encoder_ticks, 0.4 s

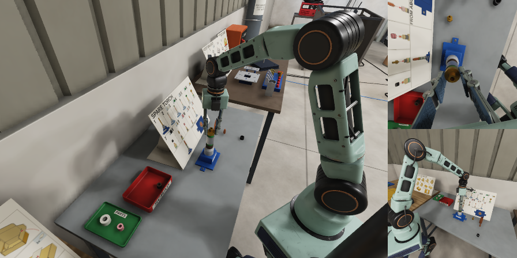R joints -30 21 -24 103 10 58 30, 490 84 187, 0 0 -100, -47 -88 0, 32. Torso joints 303. Base. Camera -54 491 721, 68 -40 -62, -49 -87 3
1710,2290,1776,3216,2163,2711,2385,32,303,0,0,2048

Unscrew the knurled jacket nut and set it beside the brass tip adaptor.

1811,2277,1898,3213,2115,2707,1821,23,304,0,0,2048
